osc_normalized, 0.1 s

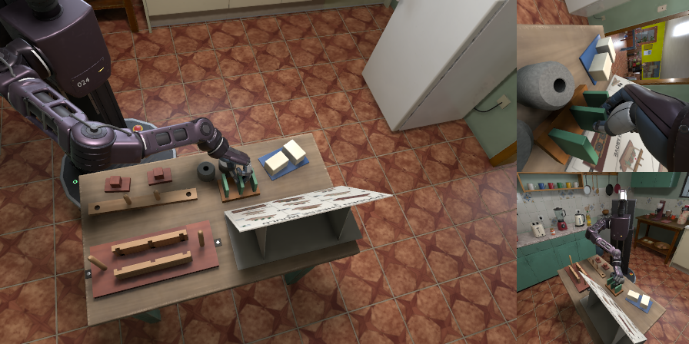R 614 71 65, 47 -35 -81, 60 80 0, 6, tips 12 30 105, 17 48 106, 3 48 107, -8 34 56, -18 33 50. Base. Camera 850 -314 986, -20 42 -88, 79 60 11

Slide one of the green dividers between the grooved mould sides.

[-0.002, -0.035, 0.102, 0.009, -0.004, 0.000, 1.00, 0.000, 0.000, 0.000, 0.000, 0.000, 0.000, 0.000, 0.000, 0.000, 0.000, 0.000, 0.000, 0.000, 0.000, 0.000, 0.000, 0.000, 0.000]
